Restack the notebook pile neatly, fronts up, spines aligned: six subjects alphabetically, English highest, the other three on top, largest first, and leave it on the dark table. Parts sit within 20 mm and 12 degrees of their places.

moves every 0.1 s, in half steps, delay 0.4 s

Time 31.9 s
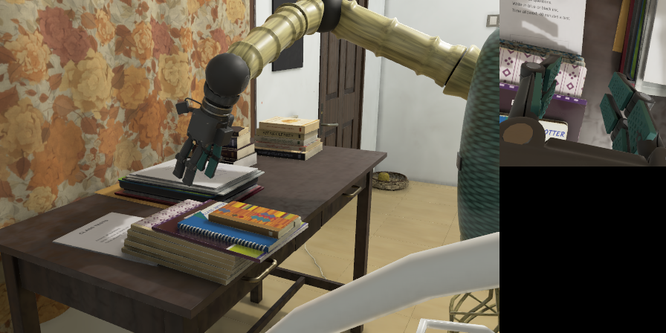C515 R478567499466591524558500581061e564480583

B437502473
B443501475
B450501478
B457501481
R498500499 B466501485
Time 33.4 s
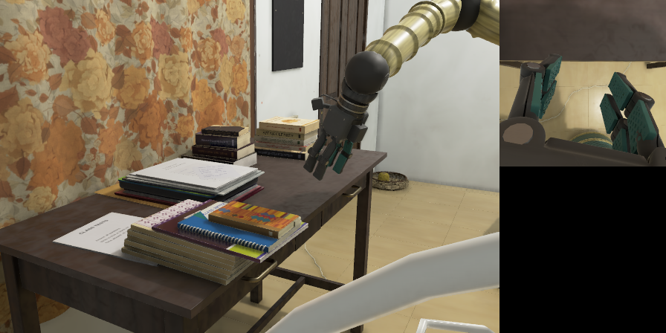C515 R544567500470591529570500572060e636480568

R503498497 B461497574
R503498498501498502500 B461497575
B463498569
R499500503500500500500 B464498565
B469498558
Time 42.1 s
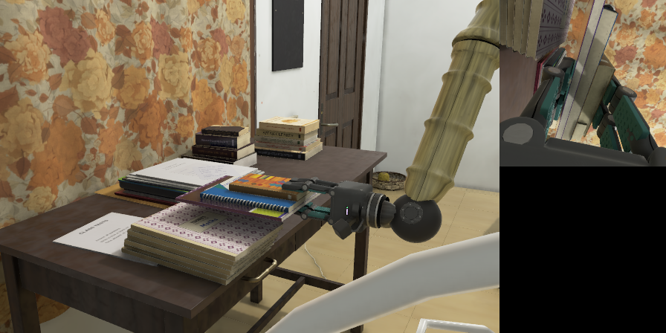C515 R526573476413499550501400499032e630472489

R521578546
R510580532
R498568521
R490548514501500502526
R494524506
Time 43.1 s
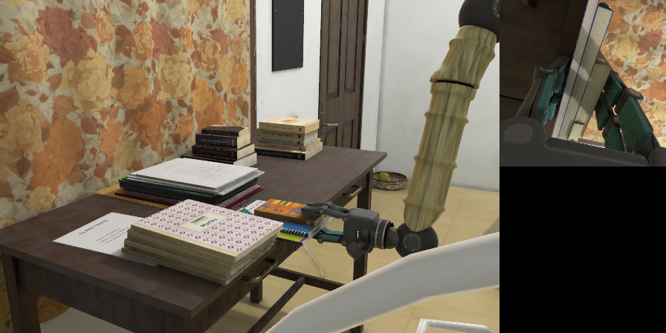C515 R536598502413498549502400499059e623488499

hold
hold
R527500485
R552498471e504488480
R556496464e505486475
R543496464499500498534e504488480
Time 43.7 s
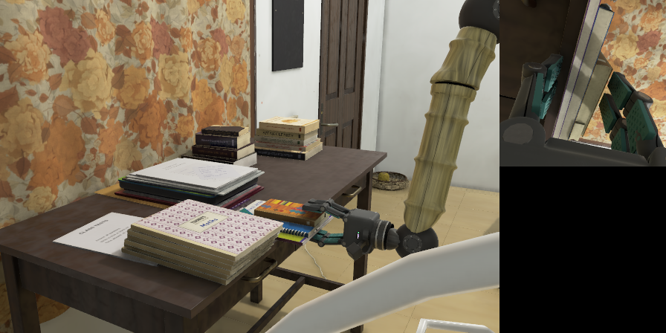C515 R536599502413498549502400499058e623489499

R513498462496500493500e506486486
R479494454492502488500
R452490440490502480500
R438486429487500477500
R433486427484500476500
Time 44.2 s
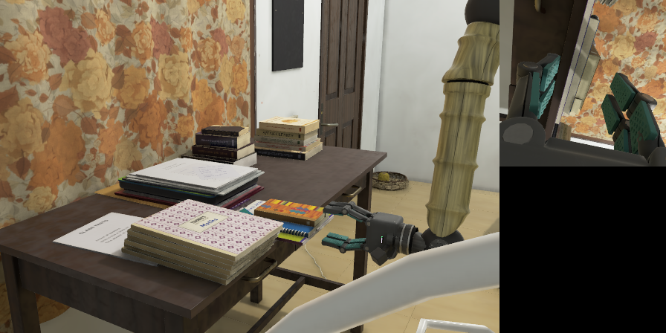C515 R547598494413499549500400500074e624486495

R433486425483502474500
R433486425485500473500
R433486425485500473500
R433486427483500474500
R434488428483500474500
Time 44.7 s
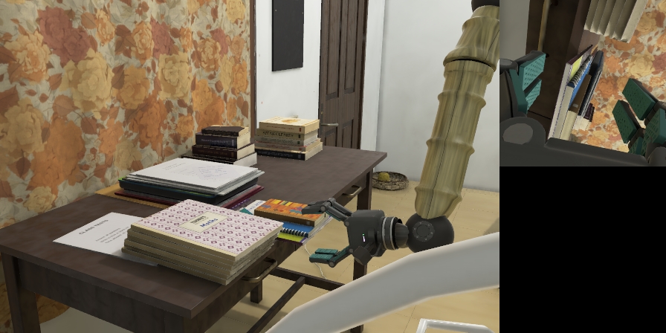C515 R530595474417525549479403513092e626481492

R442492441487500479500
R451498457491498484500
R461512481493498490500
R469520501
R483516507
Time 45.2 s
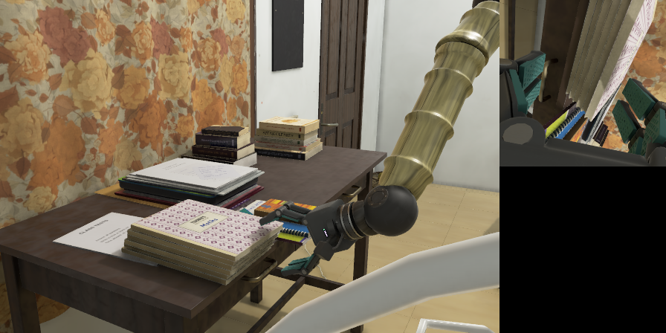C515 R512592455426550545458413526092e624485488

hold
R503498501
hold
hold
hold
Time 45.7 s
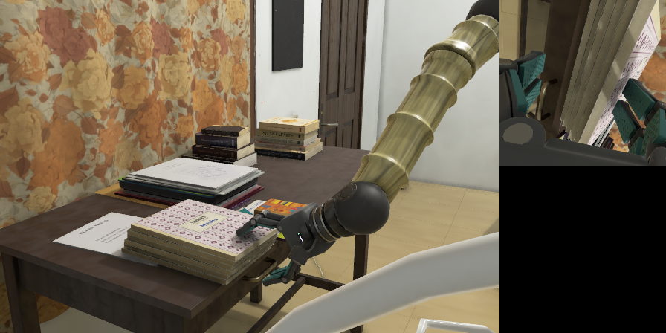C515 R506595453428555543453416528092e622491488

R500504500
R500512500
R500516500
R502512499
R509510495
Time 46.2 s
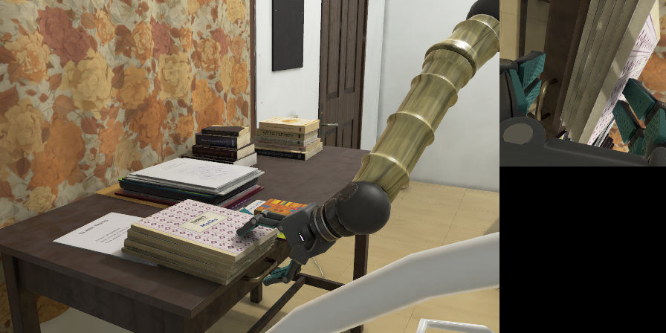C515 R506595453428554543454416528092e622492488

R521508487
R530508482
R533506479
R531506480
R530506480
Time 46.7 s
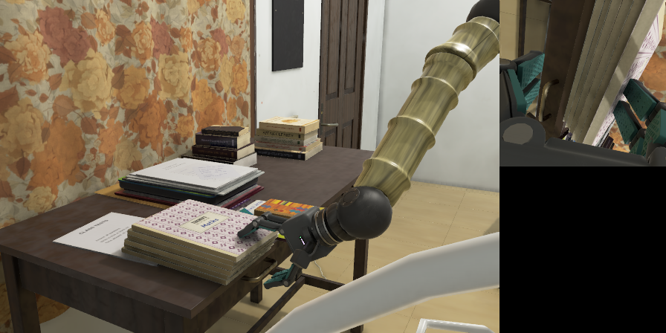C515 R507596452427553543454415528094e622492487

R522506485
hold
hold
R502506499
hold
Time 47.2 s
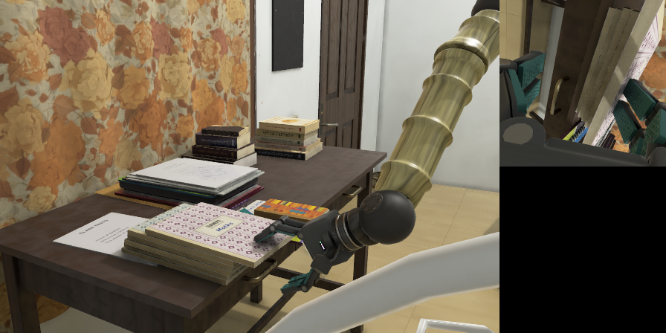C515 R515597447427553543454416528093e623488485

R500496500503500503500
R500488500508500512500
R498478501513500521500
R496468501517500526500
R495470504518500530500
R495478504518500530500
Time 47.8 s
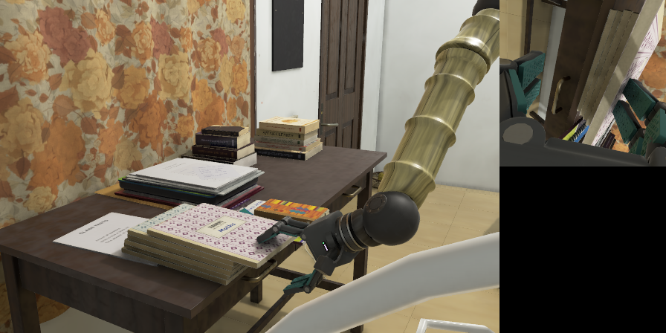C515 R515596447426551544456414526092e624488483

R497486503518502530460
R497492503520502531460
R496498501517500528460
R497500499513500523465
R500500500509500514500
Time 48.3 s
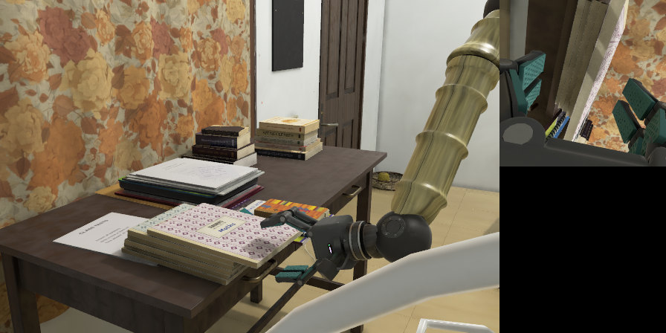C515 R514589448417524550480403512092e624490472

hold
R501498502501500502500
R500500500501500502460
R500500500
hold
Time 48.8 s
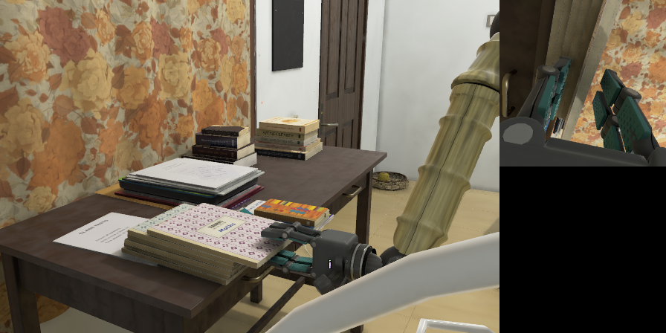C515 R513589449414501551499400500040e624496465

hold
R500494500
R500478500
R500464500503500503500
R502470499
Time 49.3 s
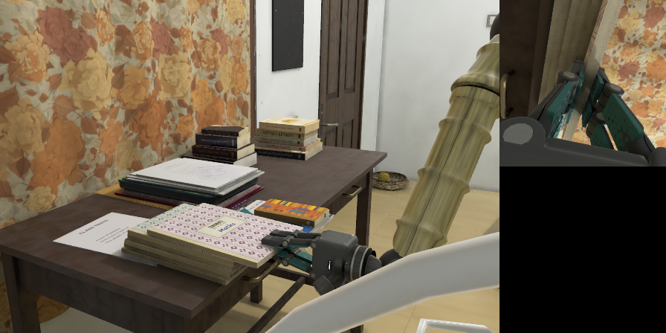C515 R513589449414500551500400500010e624497465

hold
R500498500
hold
R500496500501500504500
hold
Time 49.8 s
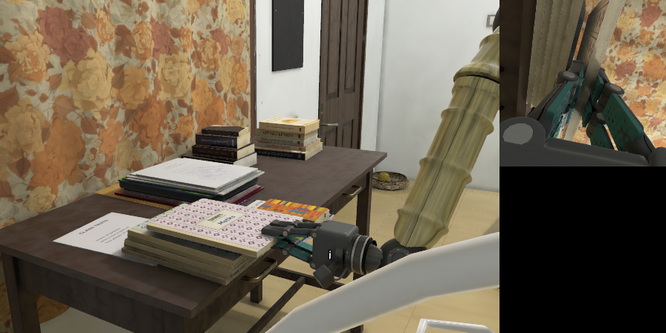C515 R513584449414499551501400499010e625493466

R509498516
R526498544
R540496569
R547496584
R551498591
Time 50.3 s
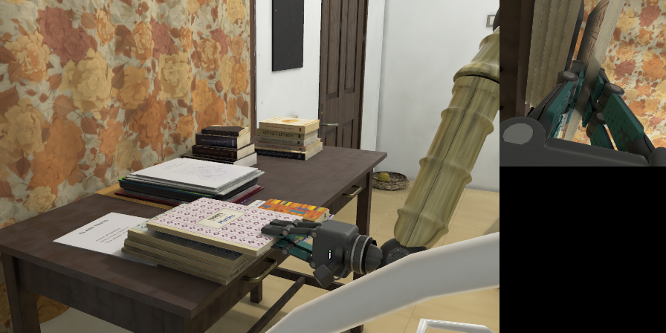C515 R513584449414499551501400499010e625492466

R552498595e508464546
R552498595e510466545
R552498593501500504500e508470548
R552498593e509472550
R552498595e508476552
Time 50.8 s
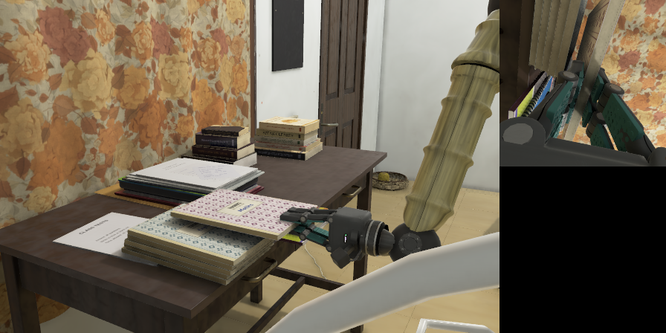C515 R525584470414499551501400499010e627482479

R552498593503502501500e510476551
R552498593503500501500e510478551
R552500593e510482551
R552500593e510486551
R552506593e508492552
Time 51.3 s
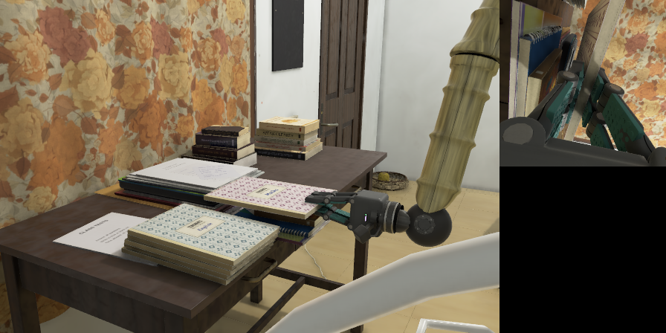C515 R540584495413498550502400499010e629474493

R551510591e506498553
R548520588501500502500e501508550
R548532586e495520545
R541542577
R529548560
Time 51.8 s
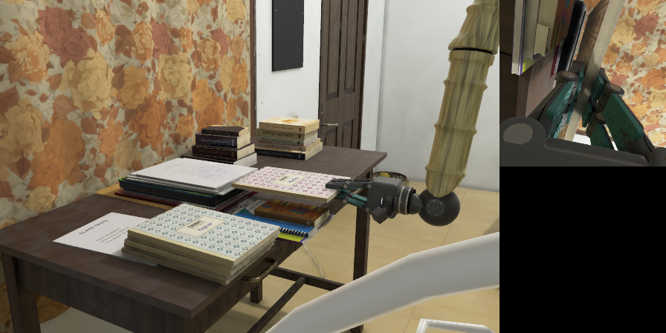C515 R554585521413498549501400499010e632470508

R513550542
R496544522
R492532509500500500526
R496512501
hold
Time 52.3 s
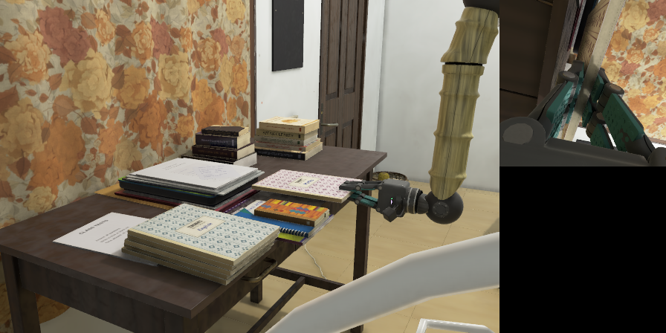C515 R565596541413498549501400499010e629479519

hold
hold
hold
R500500500
hold
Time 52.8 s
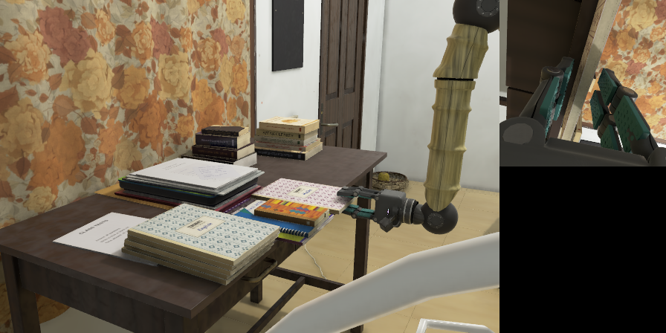C515 R563601543413498549501400499037e628483520

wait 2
R527498485
R549498470e498498486
R549498464e496496480
R532498463499500498540e498496482
R500498454498500494540
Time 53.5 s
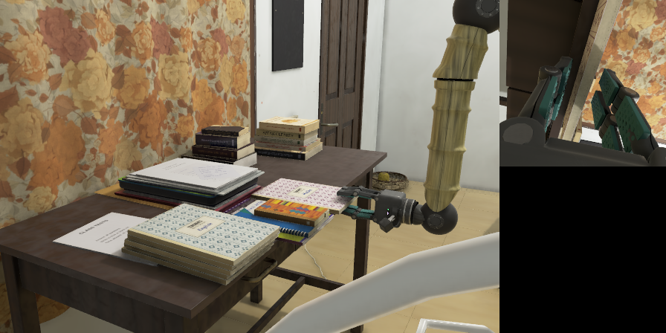C515 R564602543413498549502400499037e628483520

R467494441495500491540
R446492429493500490530
R440492422491500486500
R440492420493500485500
R437490417493500485500e507478460
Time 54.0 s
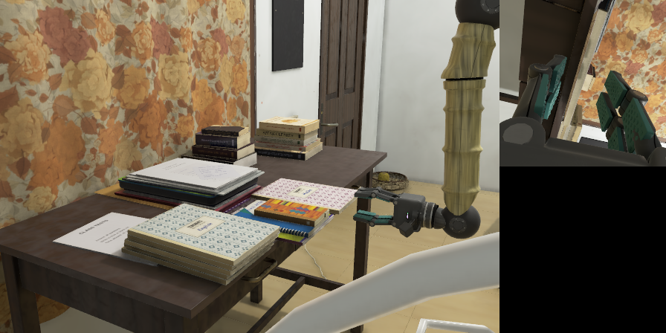C515 R571601532413502549498400501076e628480514

R437490417491500486500e505480463
R438492416491500484500e505484469
R440492420491500484500e504488472
R440492420491498486500e503492470
R437490419491498486500
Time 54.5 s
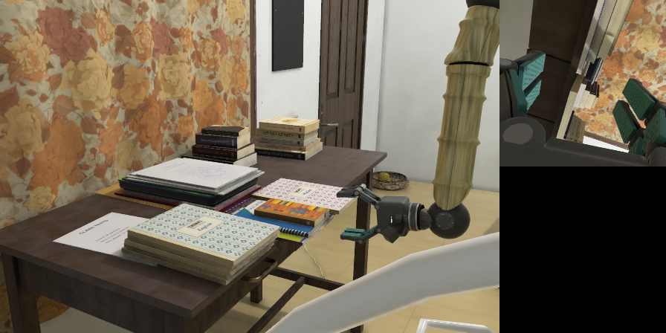C515 R554599510414516549486401508092e629475504

R437490419491500486500
R439490418491500486500
R439492418491498486500
R439492418491498486500
R437492419491498486500
